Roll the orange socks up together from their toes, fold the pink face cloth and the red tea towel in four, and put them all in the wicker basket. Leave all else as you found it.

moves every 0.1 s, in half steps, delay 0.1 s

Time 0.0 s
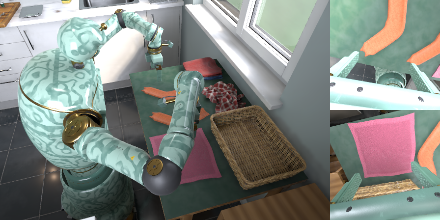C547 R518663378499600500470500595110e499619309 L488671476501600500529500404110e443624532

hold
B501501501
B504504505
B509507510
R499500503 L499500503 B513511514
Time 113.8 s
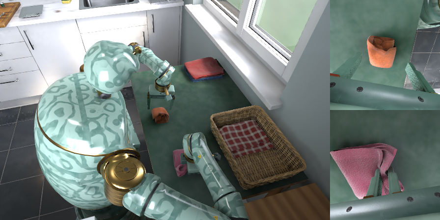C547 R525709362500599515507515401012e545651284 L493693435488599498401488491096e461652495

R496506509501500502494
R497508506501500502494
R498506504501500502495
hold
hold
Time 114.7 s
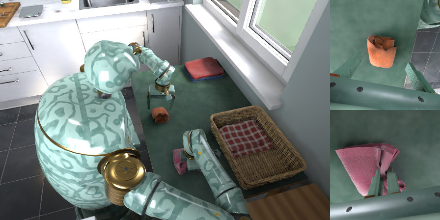C547 R524706364499599515507515401011e546650286 L493693435488599498401488491096e460652495

R496420516500522500500
R496406521500534500500
R496394525499548498500
R501390525501558497500
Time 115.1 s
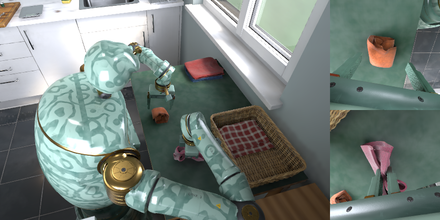C547 R524688368503599514488514402010e548642292 L493693435488599498401488491096e460652495

R516398516502564496500
R535410505504570495500
R563424488508574493500
R585440475510572489500
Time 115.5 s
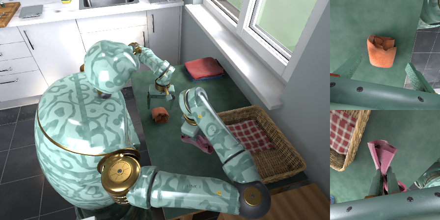C547 R530666371513598512443517420010e550630299 L493693435488599498401488491096e460652495

R601456466511566487500
R609472464511556487500
R615486462509544488500
R618496463509536488500
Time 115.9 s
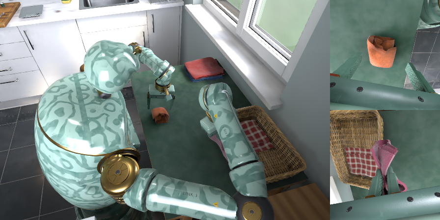C547 R552658364526596510415528456010e547625290 L493693435488599498401488491096e460652495

R620504471510528485500
R622510482507520484500
R621516500505512485500
R620524518505506485500
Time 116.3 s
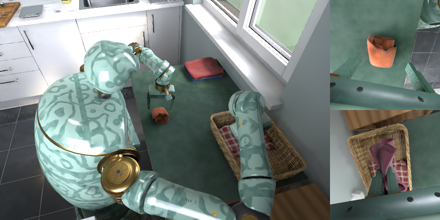C547 R579659359537592510411538475010e545628284 L493693435488599498401488491096e460652495

R612534524502502485500
R600544524502500485500e513526534
R585560522
R564572518502498492500
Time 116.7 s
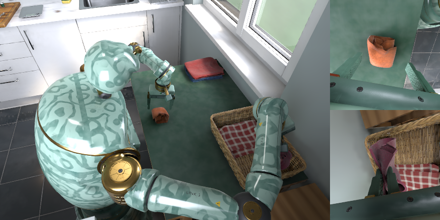C547 R602667364545589511414546478010e548633291 L493693435488599498401488491096e460652495

R536582509499498498500
R508586502499498505500
R481580495497500511500
R462574490496500516500
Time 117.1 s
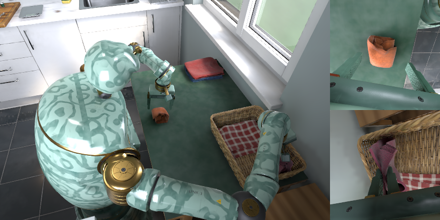C547 R607687365541591511412543477010e549644295 L493693435488599498401488491096e460652495

R451564487493500520500
R450552486493500520500
R452542486495500519500
R456536489495500519500
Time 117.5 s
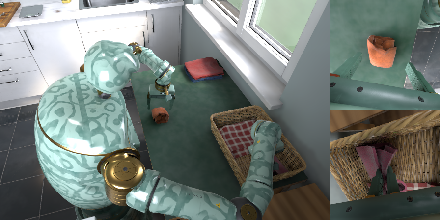C547 R598698362530595507408530476010e549647294 L493693435488599498401488491096e460652495

R467524492496500514500
R478514494499500510500
R489506497
R497502499499500503500
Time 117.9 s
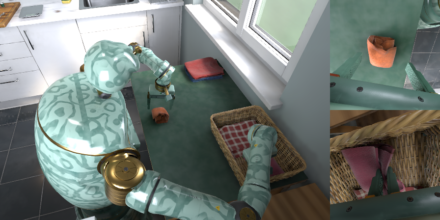C547 R592703361521598506406522475010e548649293 L493693435488599498401488491096e460652495

hold
hold
hold
R497498499 L499518505502492492503
R497498499500500500510 L498538513503486482500
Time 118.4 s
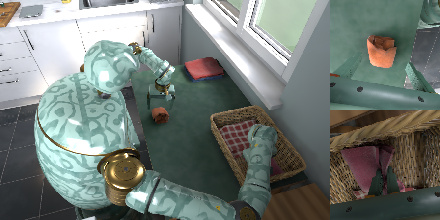C547 R592703361520598505405521475010e548649293 L493693435488599498401488491096e460652495

R495498499498500501509 L497550511503488482500e460550503
R493496500499500503510 L497554506503490489500e467552496
R489492497499500505500 L498552501
R480486493498500508500 L500544500501500497476
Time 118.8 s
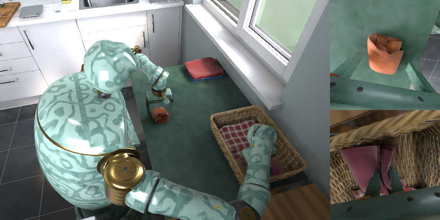C547 R591703361520598505405520475027e548649293 L493703437499600500402499481099e453661496

R474468492499500510500 L500526500
R472448491497500511500 L497510499500500500472
R472428491496500509500
R470414492497500506500 L500500500500500500490
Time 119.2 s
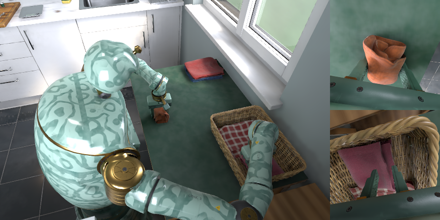C547 R586696359513599503404513475030e548645291 L493710437500600500402500481051e451666495

R459420485499500505503 L500498500500500500490
R444436473500502507506 L500498500500500500490
R425454460498502508500 L499500498500500500490
R412470454497502511500 L499498498499500498490
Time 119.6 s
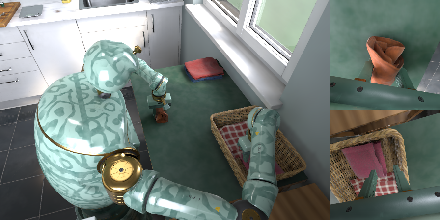C547 R577680356508600502404509475036e547636287 L493710437500600500402500481032e451666495

R415480455497502511500 L498490501499500498490
R425484460498502508500 L498480501500500500490
R446490472499502505500 L500460500503500501490
R464494482 L500444500502500499490
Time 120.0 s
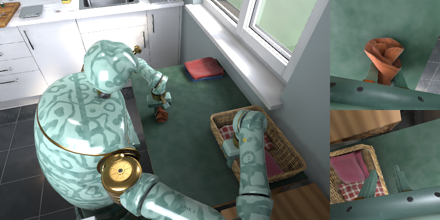C547 R559674346502600500403502476036e542634277 L493708437500600499402500481021e451665495

R481496491499500503500 L500446500500500500491
R494498497 L498458501
L500476500
L500492500
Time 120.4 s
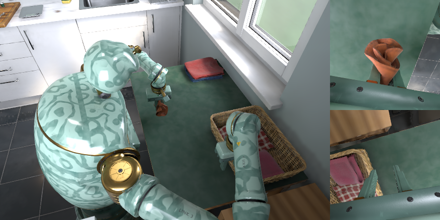C547 R554673344501600500403501477036e540634274 L493696437500600500402500481015e454656497

hold
hold
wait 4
L515490498499498498500
L535480496
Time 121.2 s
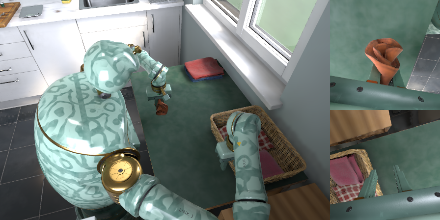C547 R555674344500600500403500477036e541634274 L493696437500600500402500481015e455655497

L561468494500496496500e544488483
L585456494499496494500e557484475
L598450493499494494500e564476471
L606450491499494491500e566474466
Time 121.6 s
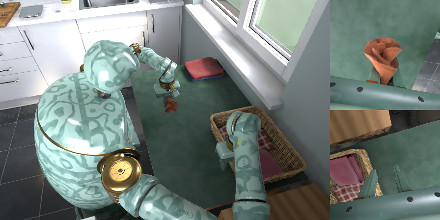C547 R554674344501600500403500477036e541634274 L506689436502600499402502479015e464652494

L612454489498494489500e563482458
L615462486497494488500e562492452
L620474483498494485500e562504444
L624482482497494483500e563514437
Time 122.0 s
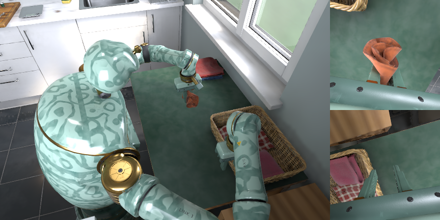C547 R554673344501600500403501477036e540634274 L530679433508600497404507474015e478647484

L626484481497494483500e559516430
L625486479497494483500
L619488474499494482500
L609494464500496484500
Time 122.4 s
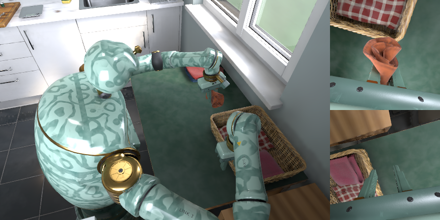C547 R555673344501600500403500477036e541634274 L558675429517598495406515470015e492649468

L594504447500498488500
L578514431499498491500
L562526424
L547538426
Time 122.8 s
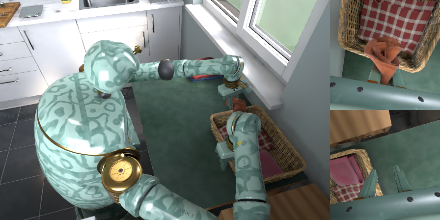C547 R555674344500600500403500477036e541634274 L578676417523597494408520468015e502647447

L532554439
L520566456
L508570470
L495568480500500500500
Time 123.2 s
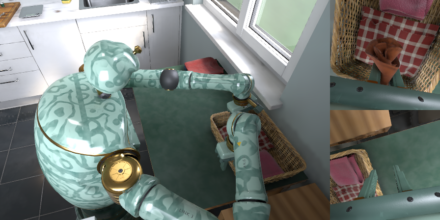C547 R555674344500600500403500477036e541634274 L586690403524597495408521468015e504648429

L485560490501500502500
L483548494502500503500
L485534498
L489522497
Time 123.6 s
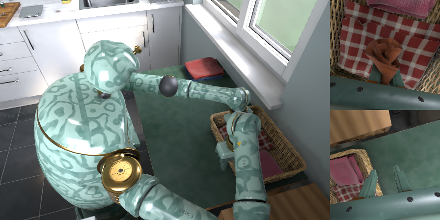C547 R555674344500600500403500477036e541634274 L583702401523597495407520468015e503655430

L493510500498498501500
L497502499
L499498498500500500500
L499498498
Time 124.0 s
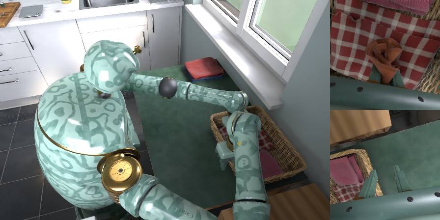C547 R555674344500600500403500477036e541634274 L582705401522597495408519467015e503657430

hold
L500498500500500500508
hold
L500498500500500500520
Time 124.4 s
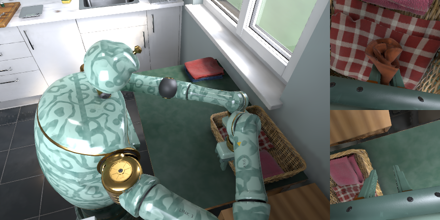C547 R555674344500600500403500477036e541634274 L582705401522598495407519468017e503656430

hold
L498496501500500500524
L498494501
L498490501502500499510
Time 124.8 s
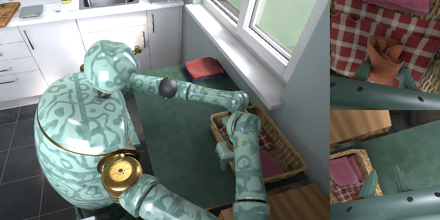C547 R555674344500600500403500477036e541634274 L582704401521598495407519468061e503656430

L497474499
L495454499
L492434498
L490418499
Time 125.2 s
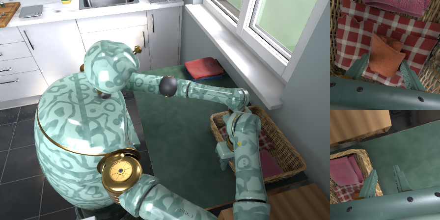C547 R555674344500600500403500477036e541634274 L582699401522597496407520468071e503654431

L480414509499498503500
L465420523500498507492e499468538
L446436542502498511500e493478560
L425456558502498515496
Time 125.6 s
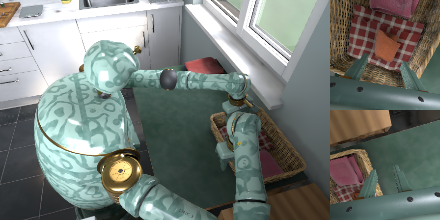C547 R555674344500600500403500477036e540634274 L577681403520598496407518467064e504648436

L413472570504498519500
L410480572503498521500
L414482567502498520500
L422482560503498517500
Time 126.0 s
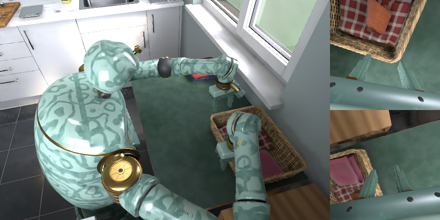C547 R555674344500600500403500477036e540634274 L560673417509600498406508466060e499645455

L440486547501498513500e468458561
L460490531501498509500
L480494514
L493498504
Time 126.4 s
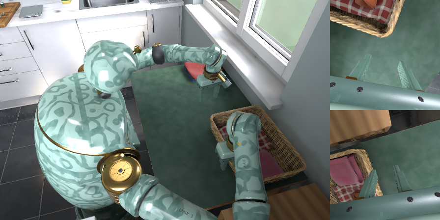C547 R554674344500600500403500477036e541634274 L548670427501600500406501465060e492638469

hold
hold
hold
hold
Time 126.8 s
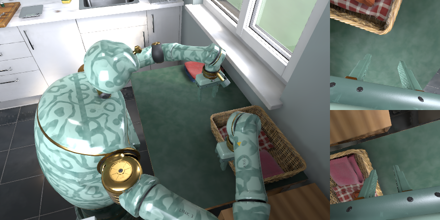C547 R555674344500600500403500477036e541634274 L547670428500600500407500465060e492637470

hold
hold
hold
hold
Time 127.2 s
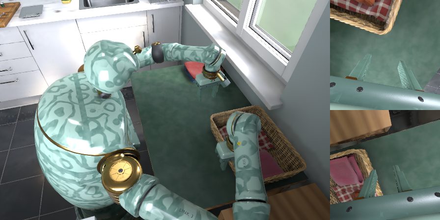C547 R555674344500600500403500477036e541634274 L547670428500600500407500465060e492637470

hold
hold
hold
hold
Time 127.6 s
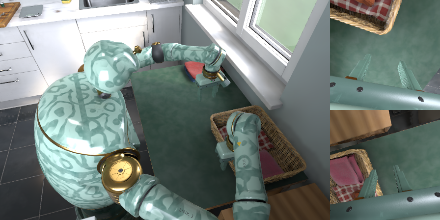C547 R555674344500600500403500477036e541634274 L547670428500600500407500465060e492637470

done
